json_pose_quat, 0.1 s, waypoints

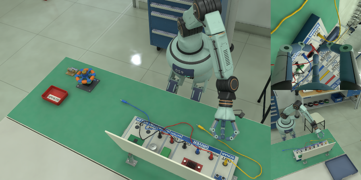R 516 380 109, 72 24 -65, 63 15 76, 24, tips 0 -20 133, 17 10 133, -17 10 133. Base. Camera 1199 421 1191, -54 -38 -75, -48 87 -9
{"arm": {"position": [0.516, 0.380, 0.109], "rotation": [0.236, 0.550, 0.722, 0.348], "gripper": 0.024, "thumb": [0.000, -0.020, 0.133], "index": [0.017, 0.010, 0.133], "middle": [-0.017, 0.010, 0.133]}, "base": [0.000, 0.000, 0.000]}

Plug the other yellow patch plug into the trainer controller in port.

{"arm": {"position": [0.488, 0.350, 0.105], "rotation": [0.111, 0.442, 0.837, 0.302], "gripper": 0.025, "thumb": [0.000, -0.021, 0.132], "index": [0.017, 0.010, 0.132], "middle": [-0.018, 0.010, 0.133]}}
